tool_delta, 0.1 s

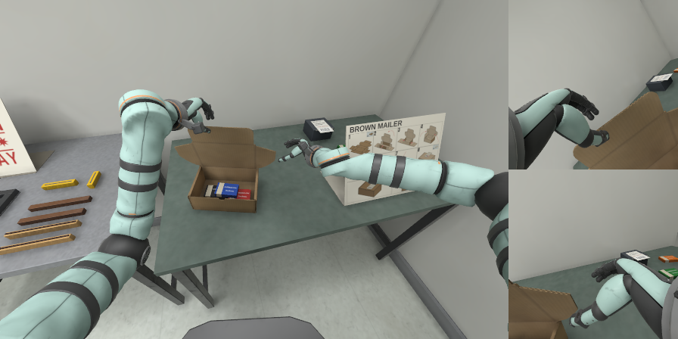R 107 404 493, -73 60 33, 37 -7 93, 70, tips 13 -2 105, 17 81 106, 3 81 105. L -128 272 459, 28 86 42, -6 45 -89, 31, tips 13 -18 105, 18 -61 105, 4 -61 105. Base. Head -2 39. Camera 596, 0 71 71, 100 0 0

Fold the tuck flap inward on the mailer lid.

R500500500500500500501t500500500i500500500m500500500 L496483510501500500501t500500500i500501500m500500500 B500500500
